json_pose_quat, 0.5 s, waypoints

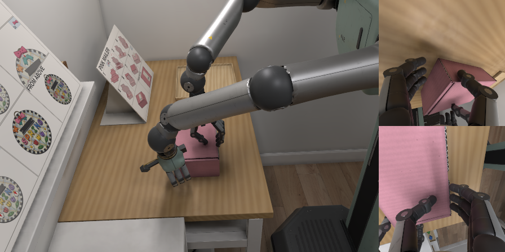R 546 20 98, -20 3 -98, -98 4 21, 25, tips 0 -20 143, 23 23 147, 0 23 147, -23 23 146. L 665 105 53, -8 -44 -90, 38 -85 38, 63, tips 0 41 145, 23 -40 147, 0 -40 147, -23 -40 147. Base. Camera 573 989 890, 3 -80 -60, -100 0 -6
{"right": {"position": [0.546, 0.020, 0.098], "rotation": [0.063, 0.690, -0.717, -0.082], "gripper": 0.025, "thumb": [0.000, -0.020, 0.143], "index": [0.023, 0.023, 0.147], "middle": [0.000, 0.023, 0.147], "ring": [-0.023, 0.023, 0.146]}, "left": {"position": [0.665, 0.105, 0.053], "rotation": [0.213, 0.957, 0.178, -0.082], "gripper": 0.063, "thumb": [0.000, 0.041, 0.145], "index": [0.023, -0.040, 0.147], "middle": [0.000, -0.040, 0.147], "ring": [-0.023, -0.040, 0.147]}, "base": [0.000, 0.000, 0.000]}

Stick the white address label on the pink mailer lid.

{"right": {"position": [0.554, -0.015, 0.144], "rotation": [0.028, 0.678, -0.731, -0.072], "gripper": 0.031, "thumb": [0.000, -0.026, 0.146]}, "left": {"position": [0.671, 0.134, 0.106], "rotation": [0.221, 0.939, 0.251, -0.079], "thumb": [0.000, 0.041, 0.146], "middle": [0.000, -0.039, 0.147]}}
